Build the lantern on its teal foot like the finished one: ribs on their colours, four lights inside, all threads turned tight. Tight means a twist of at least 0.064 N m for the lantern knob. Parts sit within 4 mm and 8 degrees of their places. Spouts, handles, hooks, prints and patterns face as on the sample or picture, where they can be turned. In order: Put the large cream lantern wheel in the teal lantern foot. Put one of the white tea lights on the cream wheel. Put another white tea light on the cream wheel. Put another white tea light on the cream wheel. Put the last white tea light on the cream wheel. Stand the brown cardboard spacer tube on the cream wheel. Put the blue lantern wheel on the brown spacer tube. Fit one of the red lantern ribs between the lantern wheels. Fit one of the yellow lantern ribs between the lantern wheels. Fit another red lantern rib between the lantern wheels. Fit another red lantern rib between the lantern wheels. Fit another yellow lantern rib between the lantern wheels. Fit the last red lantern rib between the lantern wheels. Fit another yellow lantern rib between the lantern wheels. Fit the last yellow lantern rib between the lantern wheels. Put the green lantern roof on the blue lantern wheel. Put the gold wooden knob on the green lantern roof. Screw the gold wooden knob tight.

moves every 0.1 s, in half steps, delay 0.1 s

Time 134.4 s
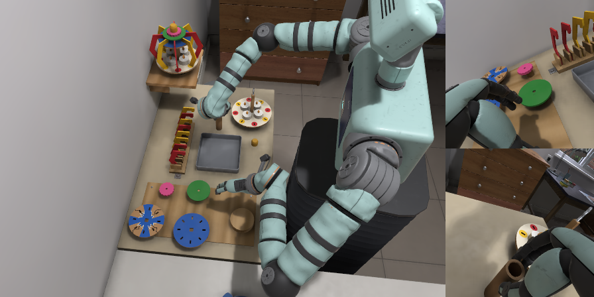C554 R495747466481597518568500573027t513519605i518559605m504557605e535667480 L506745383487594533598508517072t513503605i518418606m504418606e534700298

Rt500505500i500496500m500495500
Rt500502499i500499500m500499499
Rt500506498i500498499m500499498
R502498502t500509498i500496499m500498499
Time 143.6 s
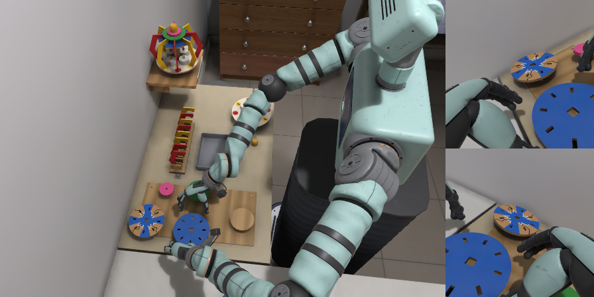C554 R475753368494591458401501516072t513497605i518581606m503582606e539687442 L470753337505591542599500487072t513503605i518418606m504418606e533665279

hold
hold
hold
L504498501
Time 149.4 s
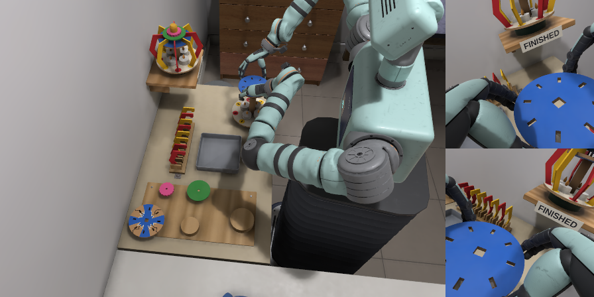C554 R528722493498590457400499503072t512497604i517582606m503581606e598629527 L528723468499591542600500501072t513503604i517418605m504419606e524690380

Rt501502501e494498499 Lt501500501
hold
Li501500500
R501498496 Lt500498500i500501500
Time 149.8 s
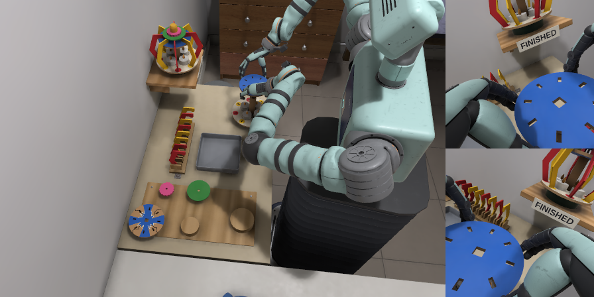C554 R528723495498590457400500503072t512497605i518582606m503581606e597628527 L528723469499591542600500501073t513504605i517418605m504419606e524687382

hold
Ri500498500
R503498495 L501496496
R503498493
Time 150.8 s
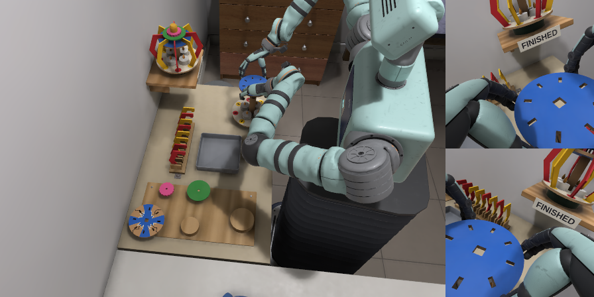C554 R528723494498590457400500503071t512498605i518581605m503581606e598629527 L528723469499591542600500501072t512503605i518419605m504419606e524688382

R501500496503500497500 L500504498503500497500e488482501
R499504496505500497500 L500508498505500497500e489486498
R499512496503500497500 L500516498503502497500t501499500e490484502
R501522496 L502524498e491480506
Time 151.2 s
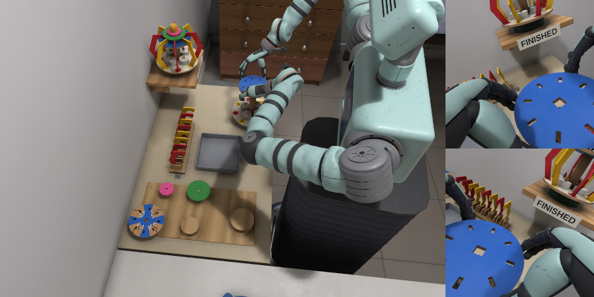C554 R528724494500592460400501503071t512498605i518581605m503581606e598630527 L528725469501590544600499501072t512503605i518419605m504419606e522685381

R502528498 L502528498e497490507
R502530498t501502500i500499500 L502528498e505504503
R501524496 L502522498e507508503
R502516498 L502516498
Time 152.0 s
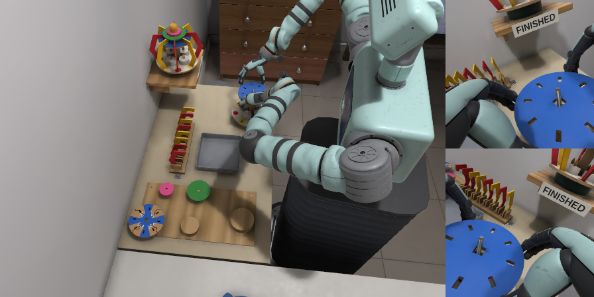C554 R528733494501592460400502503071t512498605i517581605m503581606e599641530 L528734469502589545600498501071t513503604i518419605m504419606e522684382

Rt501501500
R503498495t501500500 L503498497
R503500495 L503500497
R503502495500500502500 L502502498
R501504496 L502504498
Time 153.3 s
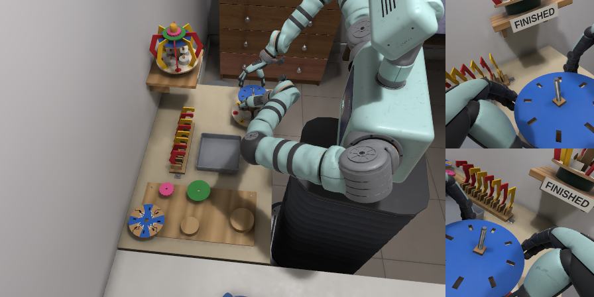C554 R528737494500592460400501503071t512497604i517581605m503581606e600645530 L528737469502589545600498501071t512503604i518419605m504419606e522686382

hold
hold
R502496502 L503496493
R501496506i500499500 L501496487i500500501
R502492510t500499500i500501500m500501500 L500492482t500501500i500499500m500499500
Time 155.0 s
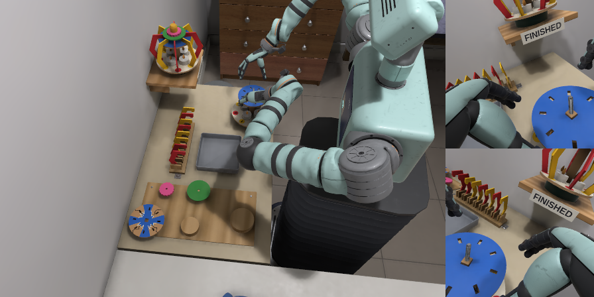C554 R528727498500592460400501503080t512493604i518586605m503585606e596630527 L528727465501589545600499501080t513507604i518414605m504415606e520686377

R489496494504500501500
R480496492506498501500
R476496491507498503500
R468496486509498502500
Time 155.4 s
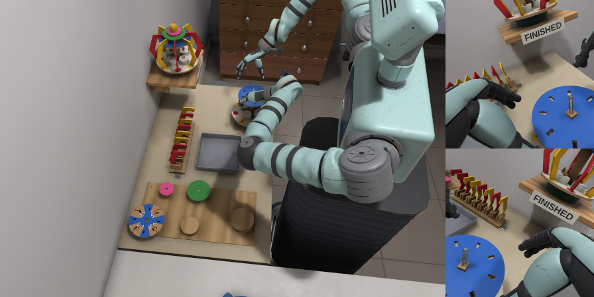C554 R525727497500593462400501502080t512493604i518586605m503585606e594631527 L528727465501589545600499501080t513507604i518414605m504415606e520686377

R464494483509498502500
R459492482509498502500
R458490478509498502500e484532503
R458486476507498503500e489540505
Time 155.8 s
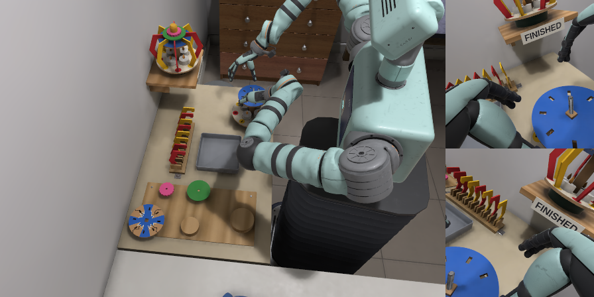C554 R517726495499595468400500501080t512493604i518586605m503585606e591635528 L528727465501589545600499501080t513507604i518414605m504415606e520686377

R460482476504500501500e491542506
R461480474504500501500e493544504 Le500500502
R466476475e497548503
R473472479500500500500e503550503
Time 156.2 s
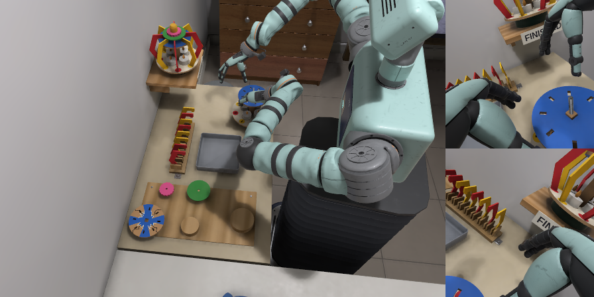C554 R508724490499596472400499500080t512493604i518586605m503585606e589644528 L528727465501589545600499501080t513507604i518414605m504415606e520686377

R479466486498500498500e507548503
R486462493495500497500e511552502
R492458502495502497500e516556500
R503456512493502497500e527556500
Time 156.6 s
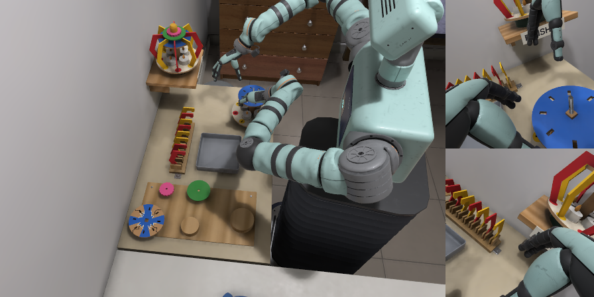C554 R503717487502596471400502500080t512493604i518586605m503585606e591655529 L528727465501589545600499501080t513507604i518414605m504415606e520687378

R511454522491502498500e533554499
R521456532491502498500e536550498
R529456541492500500500e538546496
R537456549494500499500e544542494
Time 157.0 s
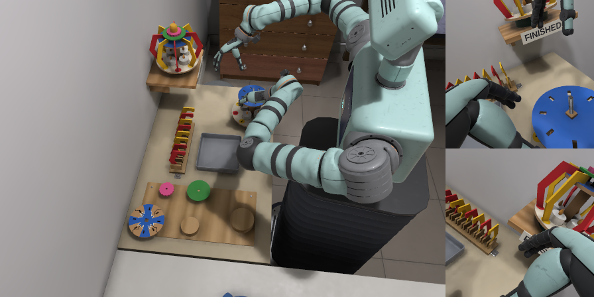C554 R504710491504594466400504501080t512493604i518586605m503585606e598666529 L528727465501589545600499501080t513507604i518414605m504415606e520687378

R545458554494502499500e548538494
R551462556494502501500e545534492
R556464557e545528492
R555466555498502502500e543520493
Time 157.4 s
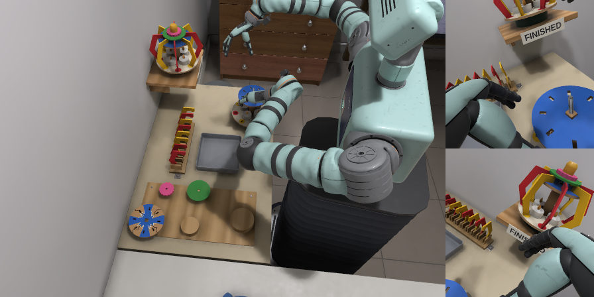C554 R515701504503592460400504502080t512493604i518586605m503585606e608675528 L528727465501589545600499501080t513507604i518414605m504415606e520687377

R554470550e541518491
R553474544500500502500e535512492
R547476537500500502500e531508493
R539480530502502502500e525506494
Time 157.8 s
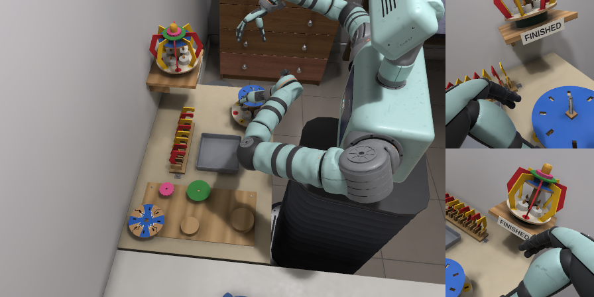C554 R527695516501591459400503502080t512493604i518586605m503585606e618679526 L528727465501589545600499501080t513507604i518414605m504415606e520687377

R531484522e518504496
R521488512
R511492504
hold
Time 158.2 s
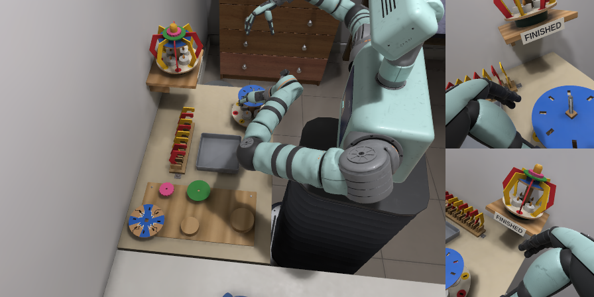C554 R534692522500592460400502503080t512493604i518586605m503585606e623680525 L528727465501589545600499501080t513507604i518414605m504415606e520687377

hold
hold
hold
R502496498
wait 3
Ri499501500m500492500
Rt501498499i498502499m501468489
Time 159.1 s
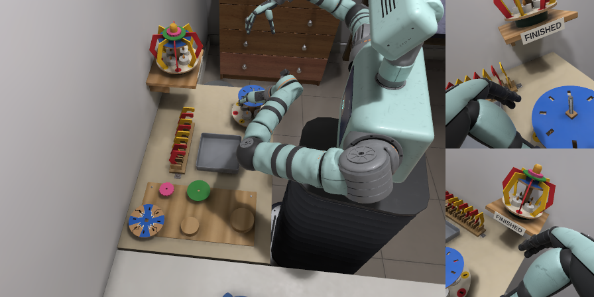C554 R534692522500592460400502503080t512493604i517586605m503585606e623679525 L528727465501589545600499501080t513507604i518414605m504415606e520687377

R502496498t501497499i496503499m501458473
Ri496503499m502464463
Rm501482472
Rm500495486
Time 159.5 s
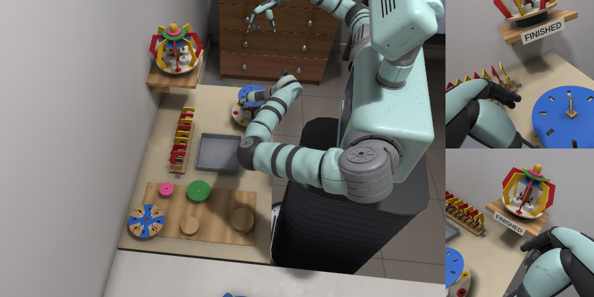C554 R534692522500592460400502503061t513490603i514588604m504539575e623679525 L528727465501589545600499501080t513507604i518414605m504415606e520687377

Rm501499493
Rm500499495
Rm500499496
Rm500500498
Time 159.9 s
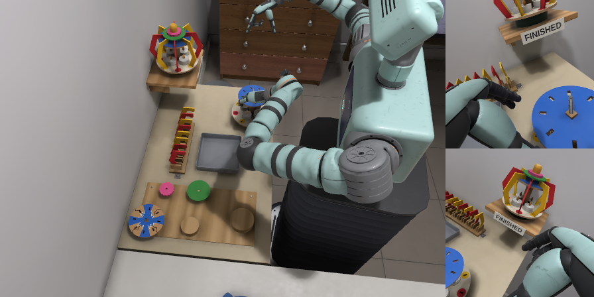C554 R534692522500592460400502503060t513490603i513589604m505536564e623679525 L528727465501589545600499501080t513507604i518414605m504415606e520687377

R499494494t500508501i500492501 L501494494498502500500t500496500i500502500m500503500
R490492484500502502500t500514501i500486501 L500490482496508501500t500495500i500503500m500504500e496510482
R476490466500506502500t500515501i500485501 L498488464494518501500t500495500i500503500m500504500e488516462
R457490446502510500500t500513500i500487500 L495488438490532502500t500496500i500504500m500504500
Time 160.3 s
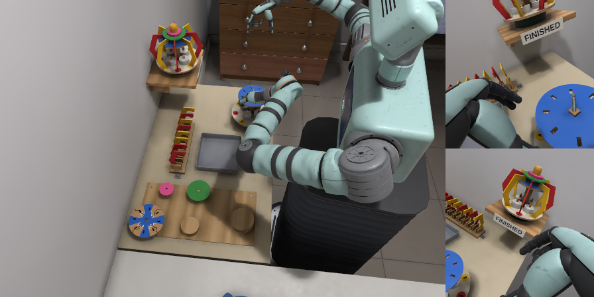C554 R533691520499592460400501505045t513500604i513578605m505537562e623679525 L528726462503590543600499496073t513503605i518417606m504418606e519688376

R440492431502514500500t500513500i500487500e455496508 L494492415486542503500i500504500m500504500
R428498424502518500500t500513500i500487500e442502505 L495500401482550504500i500501500m500500499
R424504423502524502500t500512500i500488500e433504502 L498510396481554506500t500500499m500500499
R422510425502528502500t499509500i500489500e424508498 L500514396481554508500t500499500i500501500m500501500
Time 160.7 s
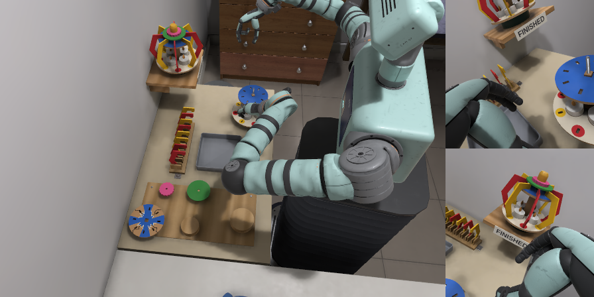C554 R518691506496592462401502516022t513515605i513562605m505537562e613678527 L526726443512595530593500464067t513500605i518420606m504421605e510685358

R420518425502532502500t500509500i500495500e412516491 L502520395484554510500t500498500i500501500
R421522427502536502500t500503500i500495500e404522480 L502524397484554512500t500500501i500502499
R421526427502540502500t500504500e397526469 L502528397484554512500i500501500
R421530427504544499500t500501499m500500499e390530457 L502532397487554513500t500501500
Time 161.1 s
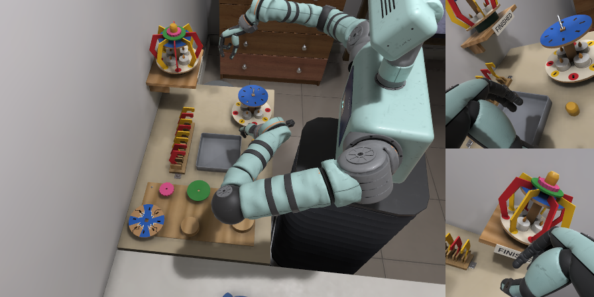C554 R500696490487593466409502540009t513523605i513554605m505537562e595680525 L527732421512598513571501430065t513499605i518422605m504422605e505677335

R421534429504550499500t500501500i500499500m500499500e387532441 L503538401489554515500
R423540431506554499500t500501500m500500501e387532424 L503542409491550514500
R426546434506556499500m500500501 L502540424493544514500
R427554438505560497500t500501500 L503532446494532510500
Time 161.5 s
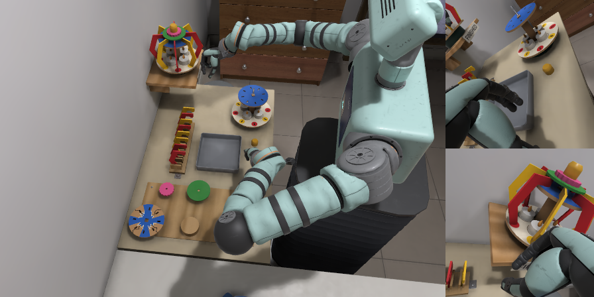C554 R483705476478594475430502571007t513525605i513552605m505536563e571687513 L527740400504600502539501408065t513500605i518422606m504422605e507670315

R432560443505564497500 L503522469497518505500
R440566450505566497500 L501510485498508502500
R447570456503566495500
R457570464503564495500
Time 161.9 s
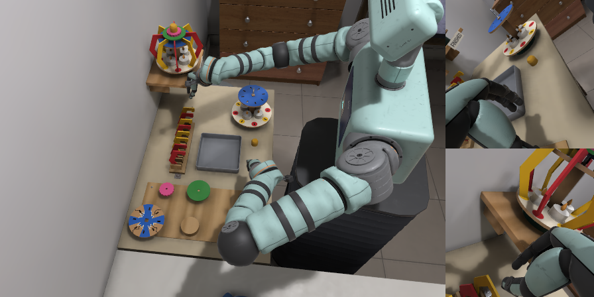C554 R467719465473596490471501596006t513526605i513552605m505536563e551692488 L526745394500600500527500404065t513500605i518422606m504422605e509668309

R472564473503556497500
R484548483503540497500
R494528491502526498500
R502512498500512500500
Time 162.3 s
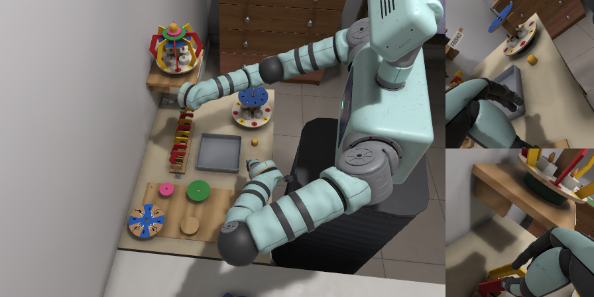C554 R461732460475597502507500600006t513526605i513552605m505536563e540689466 L526745393500600500527500404065t513500605i518422606m504422605e509668309

hold
hold
hold
hold
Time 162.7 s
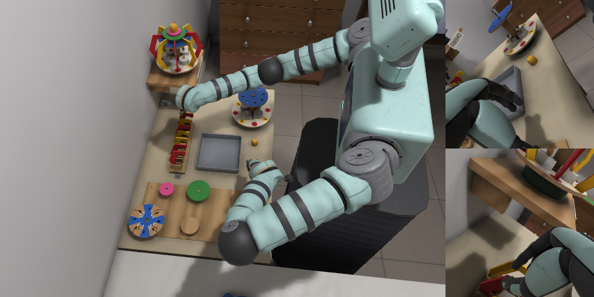C554 R461733460474597503510500599006t513526605i513552605m505536563e539688463 L526745394500600500527500404065t513500605i518422606m504422605e509668309

hold
R505496503 L503498503
R505496505
hold
hold
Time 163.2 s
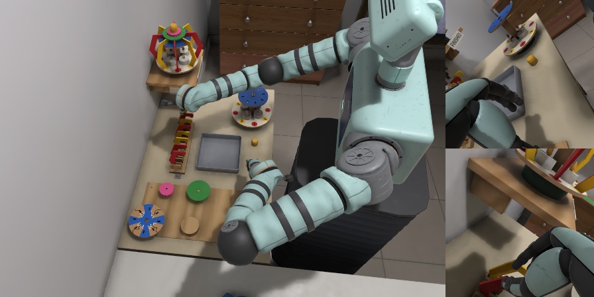C554 R461733460474597503510500599006t513526605i513552605m505536563e540688463 L526745394500600500527500404065t513500605i518422606m504422605e509668309

hold
R504508499t500504500i501496500
R506518499t500505500i501495500
R506520501i500495500
R504514501t499505500i500495500
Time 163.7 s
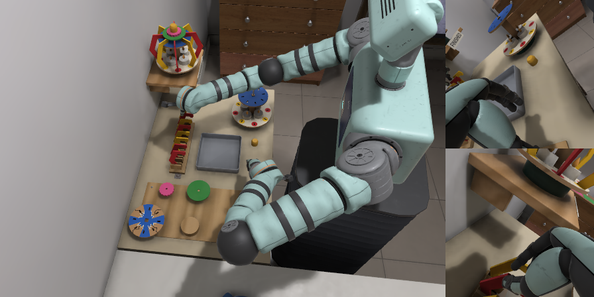C554 R461735460474597503510500599002t513528605i514550606m505536563e540689463 L526745394500600500527500404065t513500605i518422606m504422605e509668309

R504506501t499505500i500495500
Rt500505500i501495499
Rt500502499
Rt501506497i501493497m500500498
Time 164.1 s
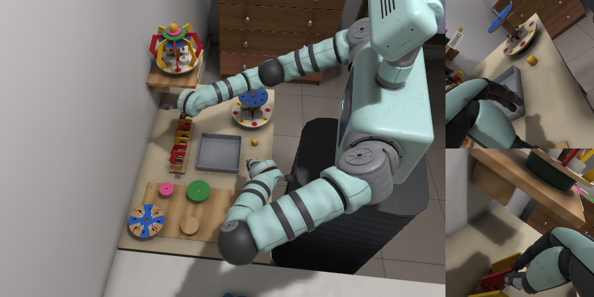C554 R462738460474597503510500599000t512532605i514545606m505536563e540690462 L526745394500600500527500404065t513500605i518422606m504422605e509668309

Rt501507497i501493497m500500497
Rt501508498i501493498
Rt501508498m500500497
Rm500500497
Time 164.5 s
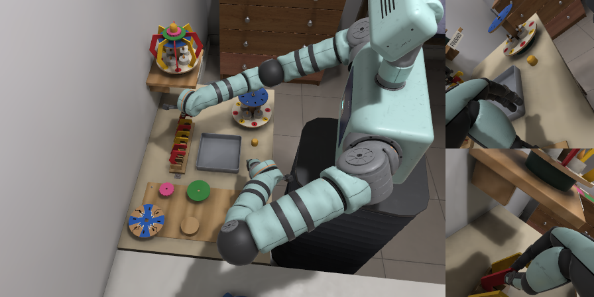C554 R462738460474597503510500599000t513533604i514545606m505537560e540690462 L526745394500600500527500404065t513500605i518422606m504422605e509668309

Rm499500498
Rm499499498
hold
hold
Rm500499499
Rm500499499
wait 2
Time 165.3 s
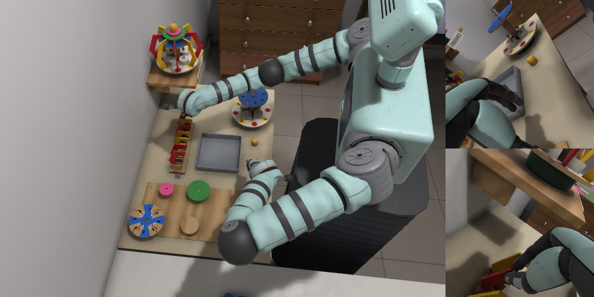C554 R462738460474597503510500599000t513533605i514545606m504535556e540690462 L526745394500600500527500404065t513500605i518422606m504422605e509668309

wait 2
R502488502
R502476502
R504460501e494488510
R502446500500498500500
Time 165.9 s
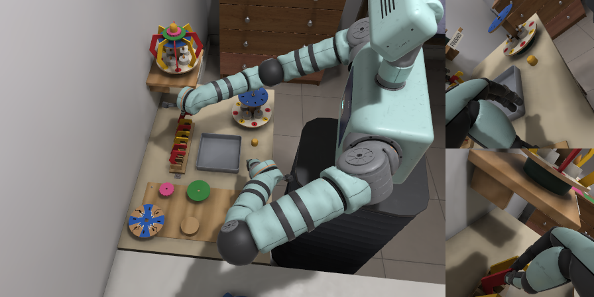C554 R462734460474597503510500599000t513533605i514545606m504535556e540689463 L526745394500600500527500404065t513500605i518422606m504422605e509668309

R492434502500486500500
R486424503500472500500
R488414503500456500500
R497408505500442500500e507482568
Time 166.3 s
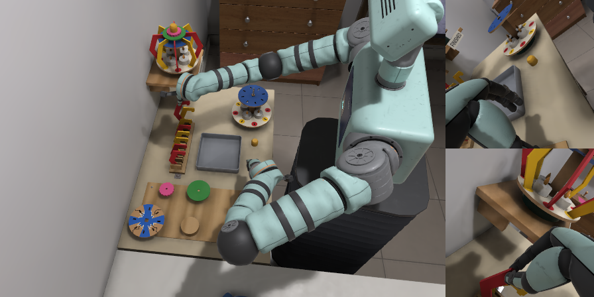C554 R459720460474597499495500600000t513533605i514545606m504535556e539686467 L526745394500600500527500404065t513500605i518422606m504422605e509668309

R523410501500434500500e520490584
R551418497500430500500e534498589
R573430496500430500500
R587446497500432500500
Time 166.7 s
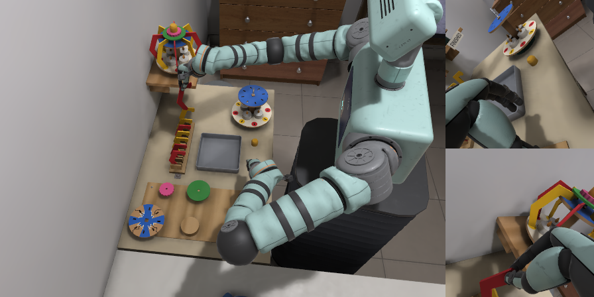C554 R466701460478597487447499585000t513533605i514545606m504535556e544685485 L526745394500600500527500404065t513500605i518422606m504422605e509668309

R598458497500432500500
R602468496500430500500
R602478498500430498500
R604486500500430498500
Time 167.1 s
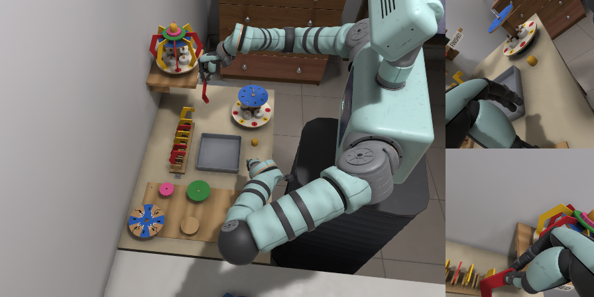C554 R487693459486597479412497547000t513533605i514545606m504535556e558687502 L527745394500600500527500404065t513500605i518422606m504422605e509668309

R605492502498430498500
R605498504498430498500e589520540
R604504506500430498500e588524528
R604510508500430498500e589522522
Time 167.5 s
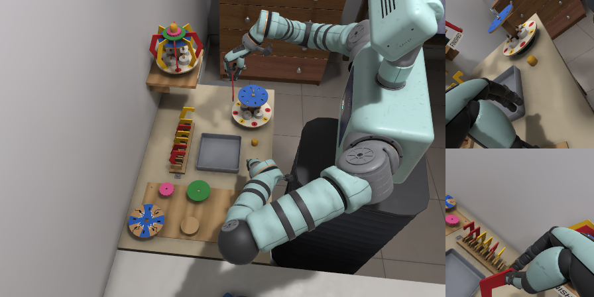C554 R510692459498597475400497495000t513533605i514545606m504535556e577690514 L527745394500600500527500404065t513500605i518422606m504422605e509668309

R601518511498430498500e587522514
R598526515498430498500e583522506
R593536521498430498500e578522501
R588544526499430496500e569518497
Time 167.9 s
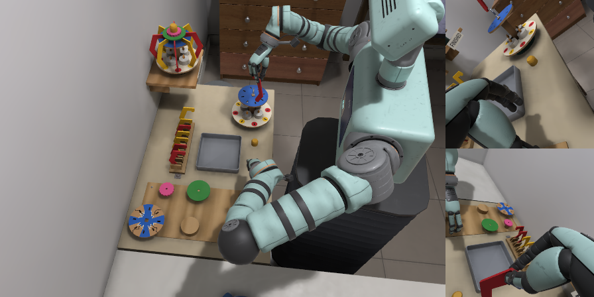C554 R532697462511597478416496445000t513533605i514545606m504535556e596695517 L527745394500600500527500404065t513500605i518422606m504422605e509668309

R573556535499432496500e556514494
R558566542500430498500e541510493
R539574549498430498500e516506497
R520578553500432498500e490502500
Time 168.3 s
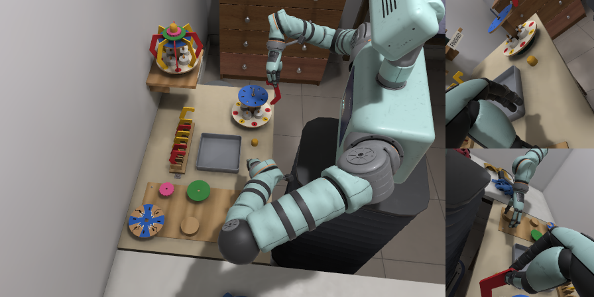C554 R547710471521597486456496410000t513533605i514545606m504535556e609699516 L527745394500600500527500404065t513500605i518422606m504422605e509668310

R501578551500436498500e467500501
R488570546500444498500e455498500
R489550533502460500500e461498498
R494530518502476500500e475500497
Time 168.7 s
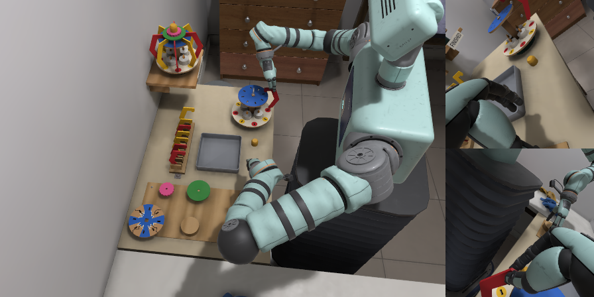C554 R547727482526596495499495400000t513533605i514545606m504535556e604699516 L526745394500600500527500404065t513500605i518422606m504422605e509668310

R497512507502490500500
hold
hold
hold
